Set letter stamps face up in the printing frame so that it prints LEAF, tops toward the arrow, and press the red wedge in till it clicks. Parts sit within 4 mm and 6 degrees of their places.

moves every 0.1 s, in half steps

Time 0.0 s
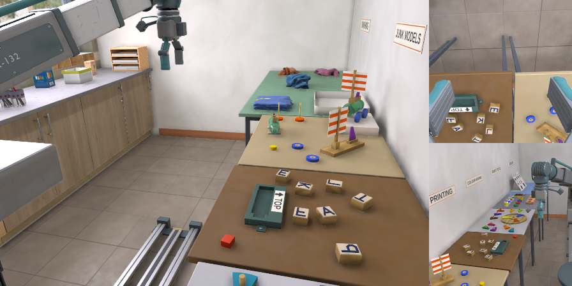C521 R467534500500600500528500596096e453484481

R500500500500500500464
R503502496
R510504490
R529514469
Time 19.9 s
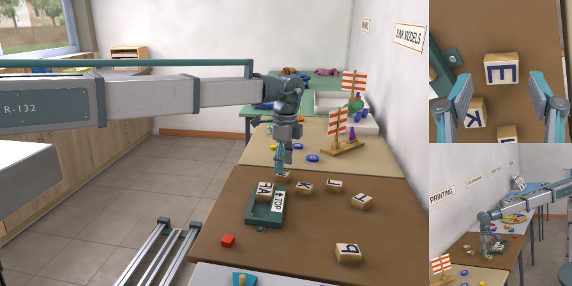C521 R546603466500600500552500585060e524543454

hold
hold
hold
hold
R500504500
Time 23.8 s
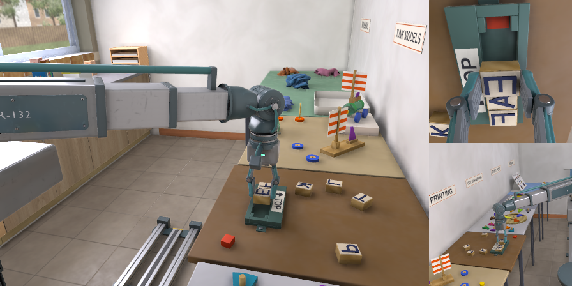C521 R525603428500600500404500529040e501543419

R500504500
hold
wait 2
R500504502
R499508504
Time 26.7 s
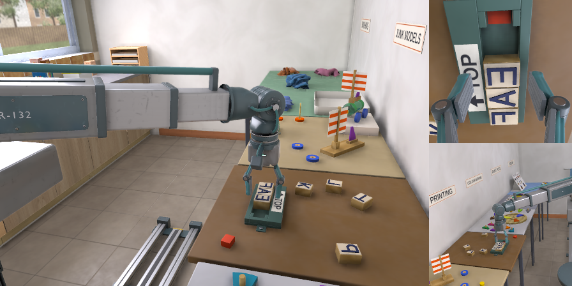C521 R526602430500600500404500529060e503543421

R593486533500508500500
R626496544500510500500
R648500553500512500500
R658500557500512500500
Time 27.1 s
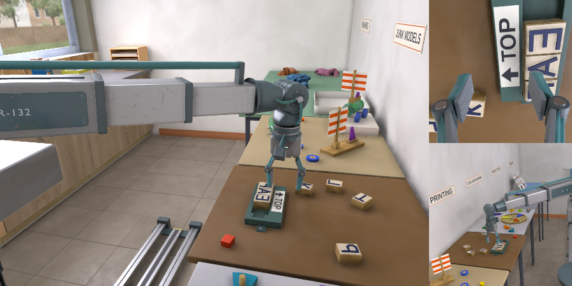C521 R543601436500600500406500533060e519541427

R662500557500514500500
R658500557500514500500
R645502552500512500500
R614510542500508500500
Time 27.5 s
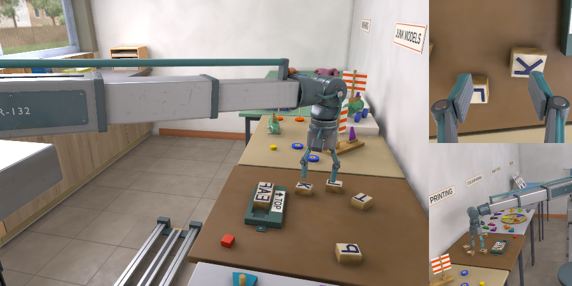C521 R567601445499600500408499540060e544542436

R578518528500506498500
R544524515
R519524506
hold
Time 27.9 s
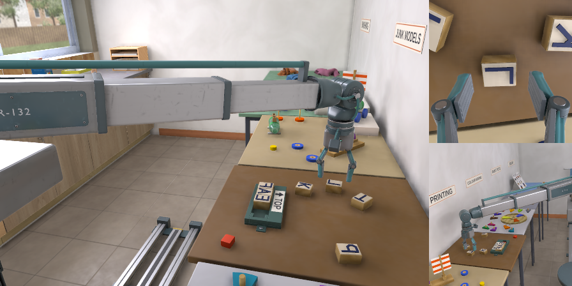C521 R577604448500600500409500542060e554544439

R502510500500500500500
R500504500
hold
hold
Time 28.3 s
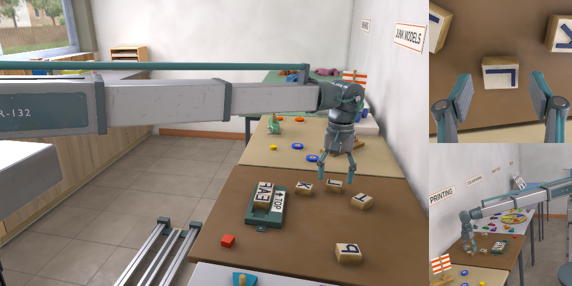C521 R578605448500600500409500542060e554545439

R500502500
R500506500
R500514500
R500522500500500500486
R500522500
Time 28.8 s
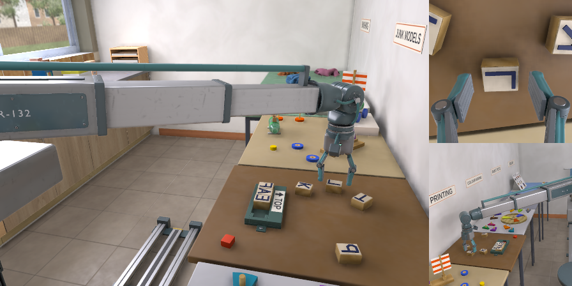C521 R578607448500600500409500542060e554547439

R500518500
hold
hold
hold
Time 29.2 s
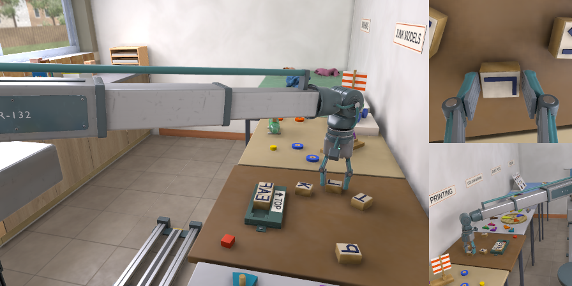C521 R578609448500600500409500542046e554549439

R500500500500500500485
hold
hold
hold
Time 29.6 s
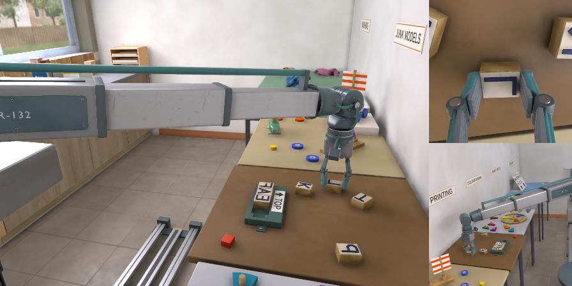C521 R578609448500600500409500542040e554549439

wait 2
R500488500
R498472500
R494448499
R485432493
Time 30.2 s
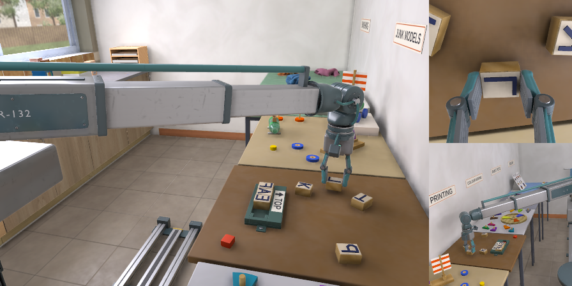C521 R577605448500600500409500542040e554546439

R457440479500498500500
R424458462500494500500
R389480445500492500500
R367492432500490500500
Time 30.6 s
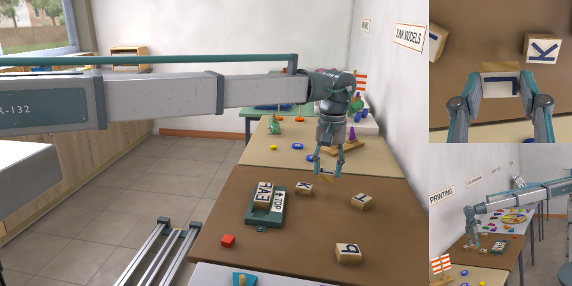C521 R568598443500600500408500540040e545539435

R354498425500490500500
R348500424500488500500
R346500424500488500500
R350500425498488502500
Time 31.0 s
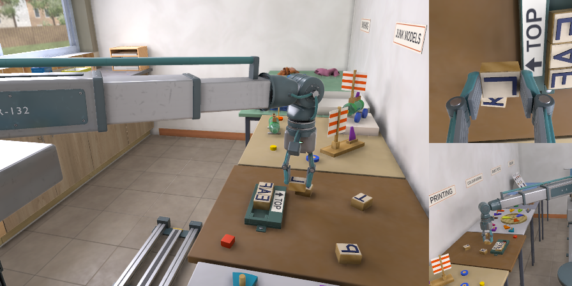C521 R545597432500600500406500535040e521539423

R363500431498490502500
R381502441498490502500
R417512459
R450524476500496500500
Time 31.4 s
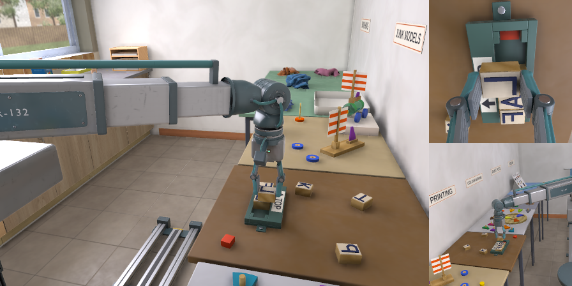C521 R525598422500600500404500529040e501539414

R478530489
R493530496
R496522497
hold
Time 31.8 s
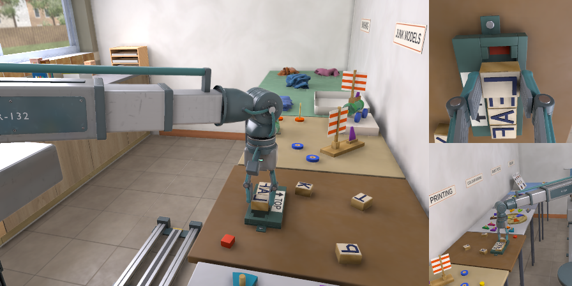C521 R522602421500600500404500529040e499542413

hold
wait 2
R502502502
R501506504
R503510505
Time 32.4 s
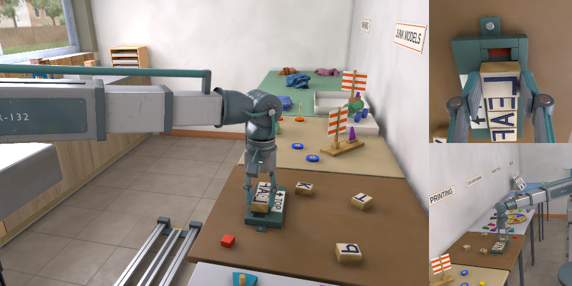C521 R522603421500600500404500529040e499543413

R501514504
R502514502
R500516502
R500514500
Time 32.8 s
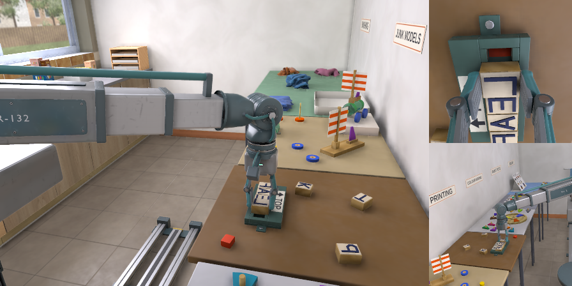C521 R522605421500600500404500529040e499545413

R500514500
R500510500
hold
hold
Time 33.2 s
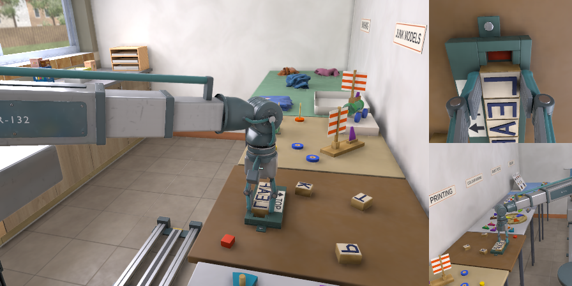C521 R522607421500600500404500529040e499547413

R500502500
hold
hold
R500502500500500500512
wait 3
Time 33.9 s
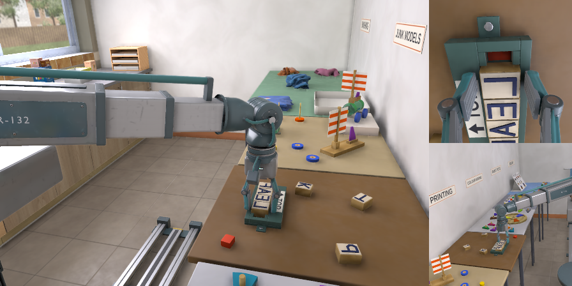C521 R522607421500600500404500529052e499547413

R500494500500500500493
R500484500
R500472500500498500500
R498462498502494500500
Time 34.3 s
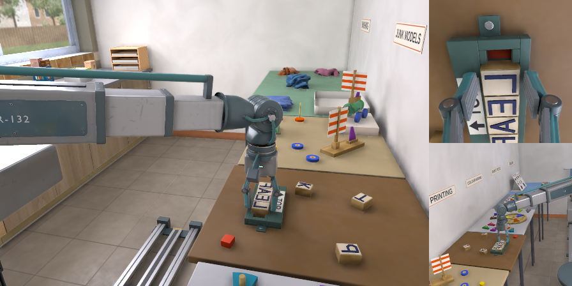C521 R522606421500600500404500529046e499545413

R492462488506482499500
R481472472513460498500
R471484453521434498500
R458494434529406500500
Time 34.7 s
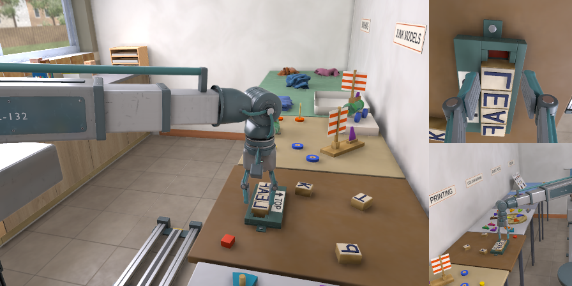C521 R520601418500600505401499512045e496541408

R450498423534388505500
R444500413537376510500
R444500413536374515500
R446500415532378521500
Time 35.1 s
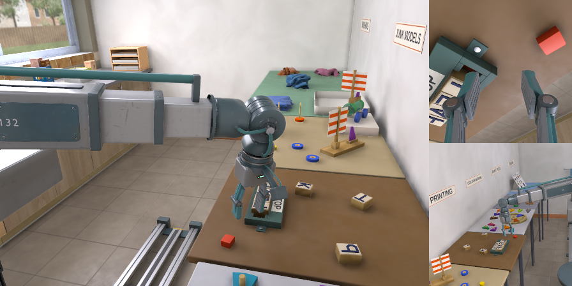C521 R512600405487597520413499451045e495542390

R450504425526392522500
R463514441519418518500
R473524462512444513500
R486530479507470507500
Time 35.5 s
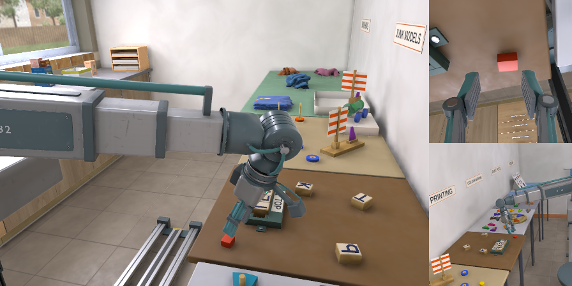C521 R505602395467592521447500415045e499546381

R494526491
R498518498
hold
hold
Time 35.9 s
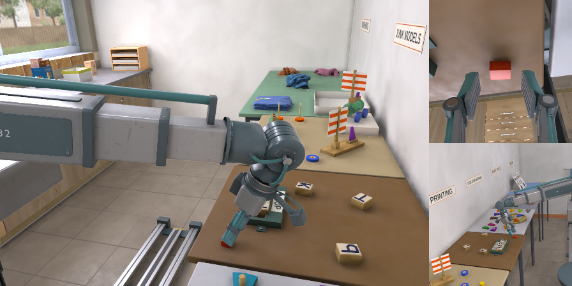C521 R505605394465591520452501412045e500549380

hold
R500504500
R500510500
R500522500
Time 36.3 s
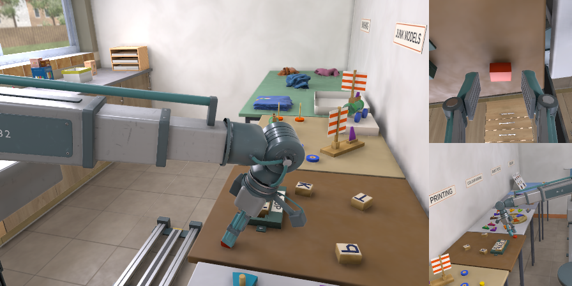C521 R505606394465591520452501412045e500550380

R500528500500500502486
R500528500
R500522500
R500514500
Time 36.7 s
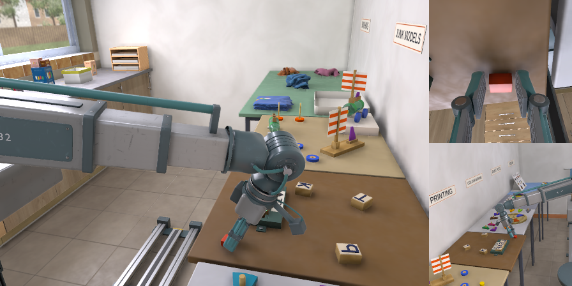C521 R505611394464591520452500412031e501553381

hold
hold
R500500500498500500483
hold
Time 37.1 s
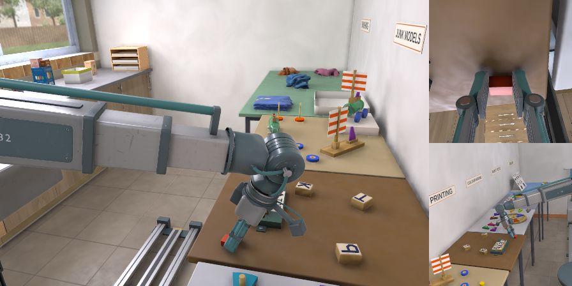C521 R505611394464591519452500412026e501554381

hold
hold
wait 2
R500488500502500498500
R500474500502502498500
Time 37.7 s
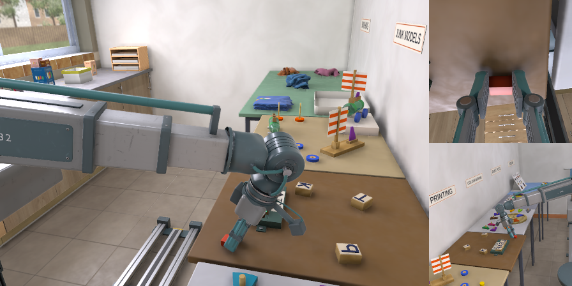C521 R505611394464591519452499412025e501554381

R502448500500506498500
R502432500499514496500
R505440505492536490500
R509460508485564483500
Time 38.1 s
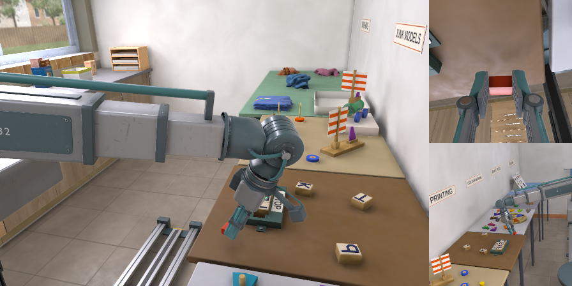C521 R505602394468592521446500416025e499546380

R512480511476592479500
R516492513468612475500
R516498513462622478500
R516498511459628481500
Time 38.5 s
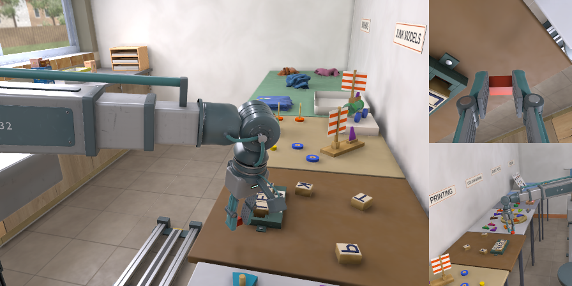C521 R507600396490598517410498456025e488541383

R516498511455630489500
R514498511456632497500
R514498513456632507500
R512498513456632514500
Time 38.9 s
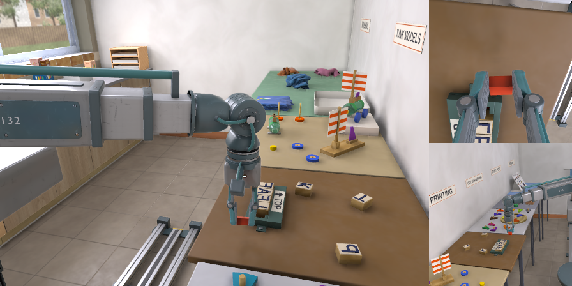C521 R509600398498600496403499525025e486540394

R512498513459632522500
R509498514463632529500
R509498516470632537500
R509496518477632542500
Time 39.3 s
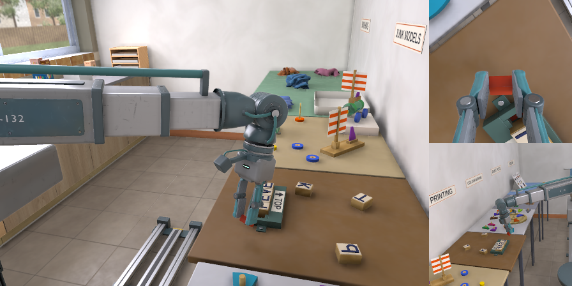C521 R511599400476596485443499582025e500542402

R509496518485630546500
R508496520492630547500
R510496520501630547500
R510496522509630547500
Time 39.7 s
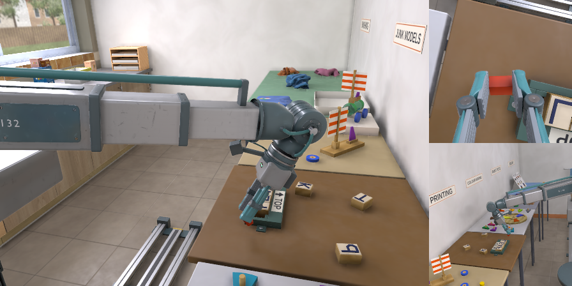C521 R512599403449586506511499599025e517546395

R512496523518630544500
R514494523524630542500
R518494522532632535500
R520494522537632530500
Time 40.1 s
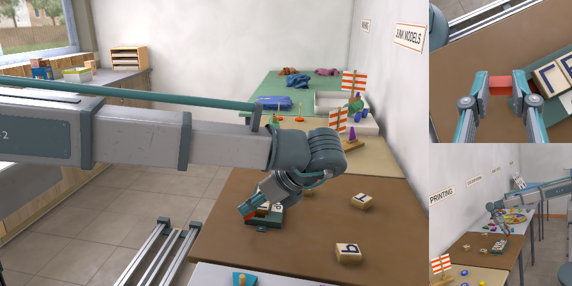C521 R514598407452571552573499569025e517554376

R522492521543632521500
R522492521544630515500
R521492517542620506500
R518496512536606501500
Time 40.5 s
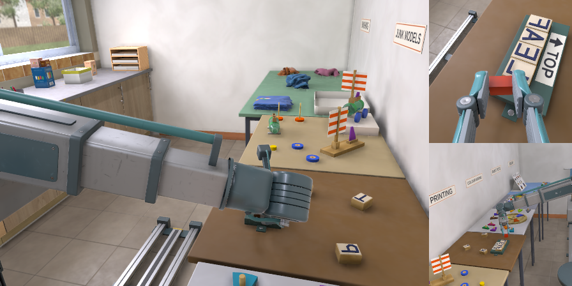C521 R518597410494551586600500507025e497562363

R513508507525576499500
R509522504515548497500
R505530503
R503532505502510498500
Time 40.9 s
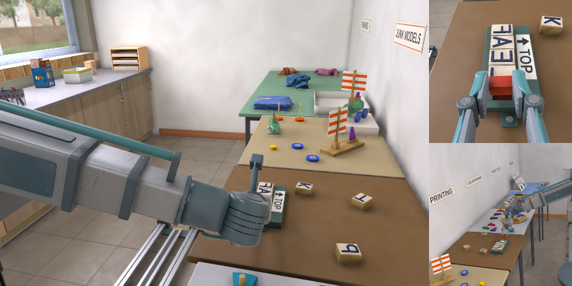C521 R520600411525541588596500473025e482568363

hold
R500514502
hold
R500502500
